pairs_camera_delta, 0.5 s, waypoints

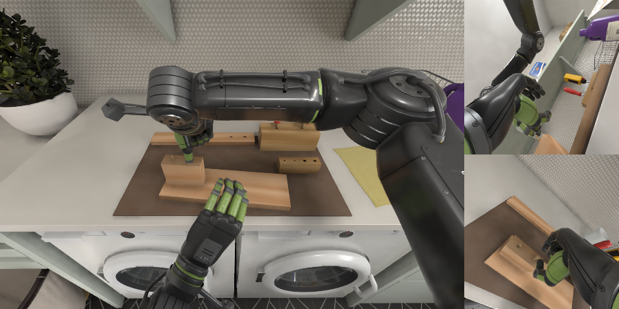R -97 -2 477, 1 75 66, -3 -66 75, 10, tips 17 29 106, 18 65 108, 7 44 74, -10 40 66, -22 39 60. L -5 86 412, 14 -62 77, -60 57 57, 38, tips 15 -20 124, 21 -73 125, 4 -73 125, -12 -74 122, -28 -76 109. Base. Head 0 41. Camera 439, 0 -75 -66

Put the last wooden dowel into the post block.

R: position x=+0 y=-6 z=-6 rotation rx=-0.1 ry=+0.1 rz=-0.1 grip=-4 thumb thumb_x=+0 thumb_y=+5 thumb_z=+0 index index_x=+0 index_y=-5 index_z=+0 middle middle_x=+0 middle_y=+0 middle_z=+0 ring ring_x=+0 ring_y=+0 ring_z=+0 little little_x=+0 little_y=+0 little_z=+0 | L: position x=+0 y=+0 z=+0 grip=-1 thumb thumb_x=+0 thumb_y=+1 thumb_z=+0 index index_x=+0 index_y=+0 index_z=+1 middle middle_x=+0 middle_y=+0 middle_z=+0 ring ring_x=+0 ring_y=+0 ring_z=+0 little little_x=+0 little_y=+0 little_z=+0 | base forward=+0 left=+0 turn_left=+0.0 | head pan=-0.2 tilt=+0.0
